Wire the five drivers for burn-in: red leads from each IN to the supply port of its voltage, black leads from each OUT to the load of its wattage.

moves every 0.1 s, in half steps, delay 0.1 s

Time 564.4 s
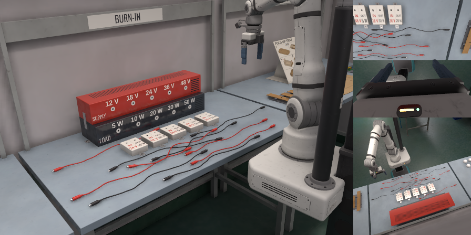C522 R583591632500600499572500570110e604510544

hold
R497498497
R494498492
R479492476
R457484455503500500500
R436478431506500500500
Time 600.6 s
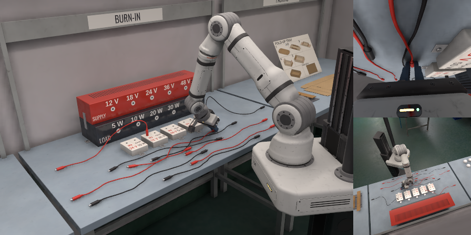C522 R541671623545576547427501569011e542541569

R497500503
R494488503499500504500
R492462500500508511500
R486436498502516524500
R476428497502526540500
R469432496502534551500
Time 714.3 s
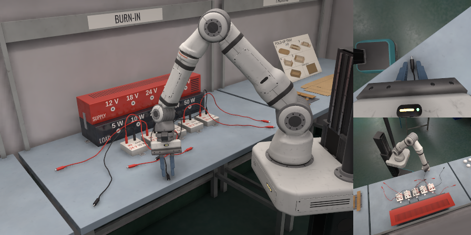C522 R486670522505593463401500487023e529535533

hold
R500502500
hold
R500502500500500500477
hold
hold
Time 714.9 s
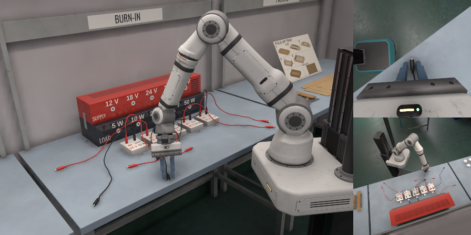C522 R487672522505593463401500487022e528536533

hold
hold
hold
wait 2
R497496500
R496484502500502500500
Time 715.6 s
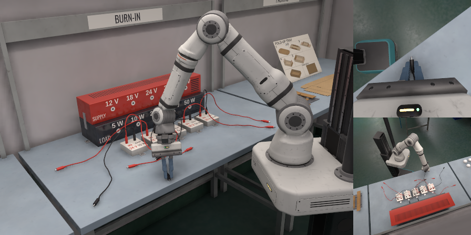C522 R487672522505593463401500487010e528536533

R495452509503508500500
R489424517507518501500
R477412536513538501500
R464416554517558499500
R453440568514566497500
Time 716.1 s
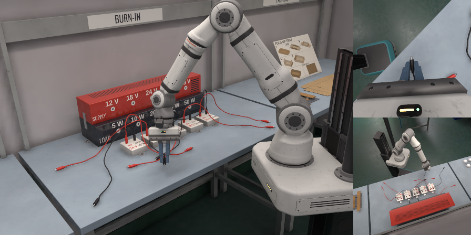C522 R482655528497595470400500509010e538527531

R448468577513568495500
R445482580511570494500
R448480574511570497500
R452480573510570498500
R453480571508570500500
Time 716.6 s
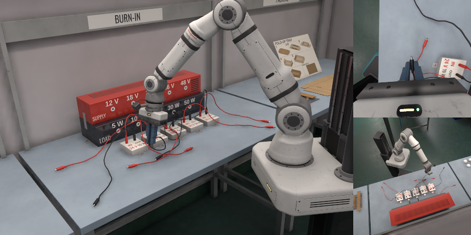C522 R468646549487598486426499568010e542526534

R452480570509570503500
R452480570507570507500
R455480570506570508500
R453482571505570510500
R450482571502570513500
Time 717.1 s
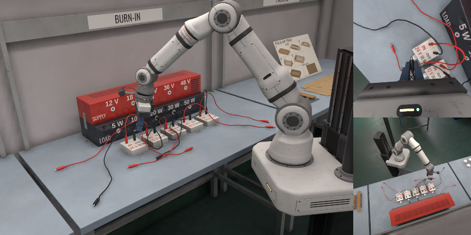C522 R456641568480598504484492598010e538529538

R452484573502570515500
R450488574502570518500
R448496577502568518500
R449528576499568516500
R453564568496566516500
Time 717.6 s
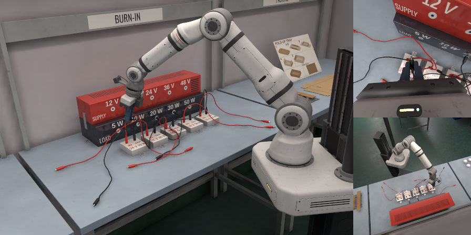C522 R442639589474594522549493587010e532535543

R462586550496556510500
R474590534497540506500
R485572519499522504500
R492546512
R496524504
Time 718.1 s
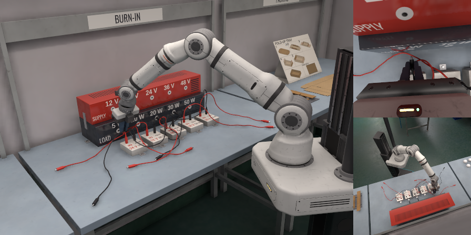C522 R434659600477593529578500562010e519553550

R499512501
hold
hold
R500502500
hold
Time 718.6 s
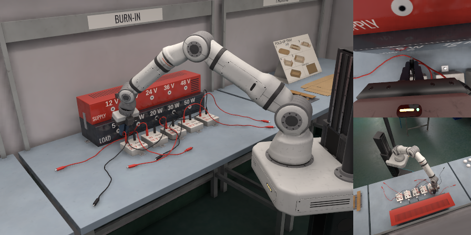C522 R433661600477593529578500563010e517555551

R500500500
hold
hold
hold
hold
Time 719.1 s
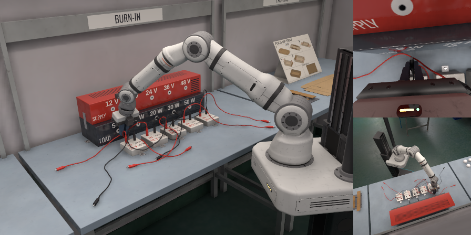C522 R433661600477593529578500563010e517555551

hold
hold
hold
hold
hold
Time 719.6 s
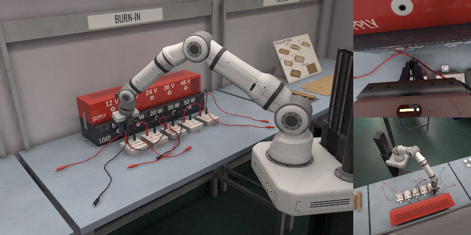C522 R433661600477593529578500563010e517555551

R499500501
R496500507503500503500
R492498512504500504500
R491498513
R490500510501500501500
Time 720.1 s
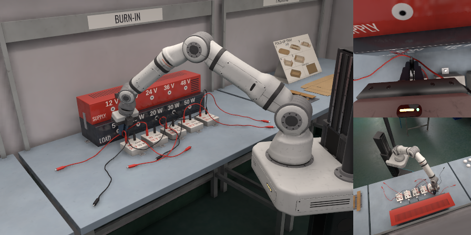C522 R432661602476592530578500563010e517556552

R495502509
R495500509
R492498512
R491500513
R488500516
